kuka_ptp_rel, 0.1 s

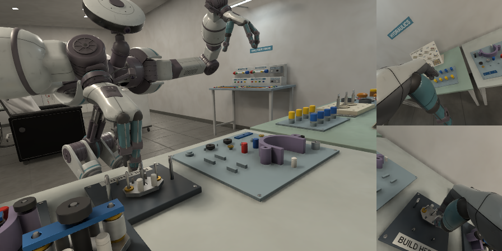R joints 144 85 -108 138 -126 80 -103, 582 -382 73, 4 -2 -100, 93 -36 4, 0, tips 21 45 153, 24 72 155, 9 55 79. L joints 123 78 -43 126 90 -102 44, 538 380 347, 0 0 -100, -100 0 0, 119, tips 22 14 152, 30 -130 154, 6 -130 154. Torso joints 334. Camera 941 -677 241, -55 80 -23, 83 55 -7

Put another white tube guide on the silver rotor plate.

R: PTP_REL {A1 -0.66, A2 -0.06, A3 -0.23, A4 0.01, A5 -0.77, A6 -0.37, A7 0.39}
L: PTP_REL {A1 -0.07, A2 0.09, A3 -0.02, A4 -0.06, A5 0.00, A6 0.11, A7 -0.10}
